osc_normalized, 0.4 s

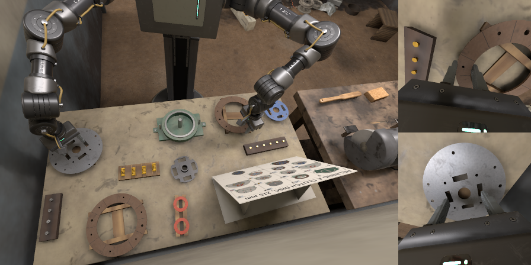R 661 -390 56, 0 0 -100, 74 -67 0, 74. L 499 347 32, 0 0 -100, -90 -44 0, 33. Base. Camera 976 64 878, -45 7 -89, -4 100 9

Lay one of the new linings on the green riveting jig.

[0.000, 0.000, 0.000, 0.000, 0.000, 0.000, -0.35, 0.054, -0.168, 0.354, 0.009, -0.010, -0.053, 1.00, 0.000, 0.000, 0.000]
